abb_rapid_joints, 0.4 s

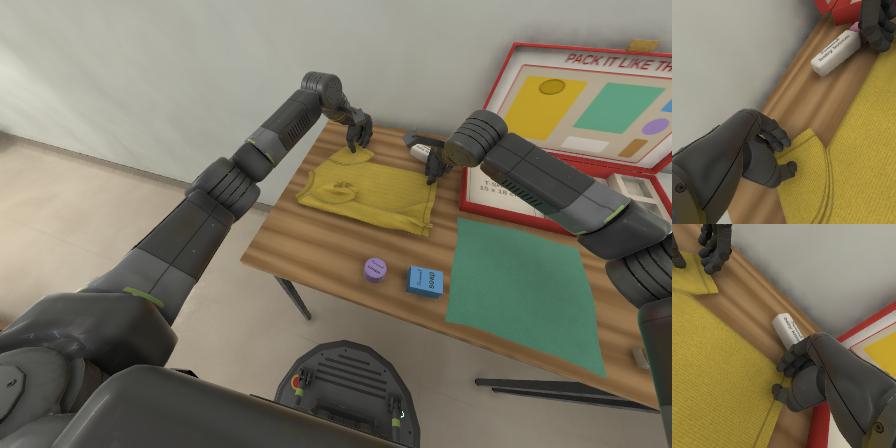R joints 82 29 -73 89 43 -76 58, 632 -106 16, 2 1 -100, 100 0 2, 18, tips 15 31 124, 21 64 125, 4 63 126, -13 64 121, -27 66 110. L joints 79 15 -49 51 59 -65 -13, 720 106 16, 2 -1 -100, -81 59 -2, 22, tips 15 -28 124, 21 -65 125, 4 -66 125, -13 -66 122, -28 -68 109. Torso joints 185. Base. Camera 147 19 455, 53 16 -83, 24 -97 -4
T_ROB_R: MoveAbsJ [81.8,28.6,-73.1,88.6,42.5,-76.3,58.3], vmax, fine, tool0;
T_ROB_R: g_MoveTo 17.9;
T_ROB_R: Set_thumb [14.9,30.5,123.7];
T_ROB_R: Set_index [20.9,63.6,125.3];
T_ROB_R: Set_middle [3.8,63.2,125.6];
T_ROB_R: Set_ring [-12.6,63.6,121.5];
T_ROB_R: Set_little [-27.2,66.1,109.6];
T_ROB_L: MoveAbsJ [78.9,14.6,-49.1,50.5,59.4,-64.7,-12.6], vmax, fine, tool0;
T_ROB_L: g_MoveTo 22.2;
T_ROB_L: Set_thumb [15.0,-28.3,124.4];
T_ROB_L: Set_index [21.0,-65.5,125.4];
T_ROB_L: Set_middle [4.2,-65.5,125.4];
T_ROB_L: Set_ring [-12.8,-66.2,121.7];
T_ROB_L: Set_little [-27.8,-68.3,109.0];
Set_torso [185.4];
Set_base [0.0,0.0,0.0];

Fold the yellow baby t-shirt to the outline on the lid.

T_ROB_R: MoveAbsJ [82.1,27.7,-72.7,86.2,45.0,-77.1,56.5], vmax, fine, tool0;
T_ROB_R: g_MoveTo 16.7;
T_ROB_R: Set_thumb [14.9,31.6,124.7];
T_ROB_R: Set_index [20.9,62.2,125.1];
T_ROB_R: Set_middle [3.8,61.8,125.2];
T_ROB_R: Set_ring [-12.6,62.6,121.5];
T_ROB_R: Set_little [-27.2,64.1,109.6];
T_ROB_L: MoveAbsJ [79.6,13.7,-49.4,48.6,59.5,-65.5,-13.1], vmax, fine, tool0;
T_ROB_L: g_MoveTo 24.3;
T_ROB_L: Set_thumb [15.8,-26.4,124.6];
T_ROB_L: Set_index [21.0,-65.7,125.5];
T_ROB_L: Set_middle [3.2,-66.5,125.4];
T_ROB_L: Set_ring [-12.8,-64.2,121.7];
T_ROB_L: Set_little [-27.8,-66.3,109.0];
Set_base [0.0,-0.1,0.0];
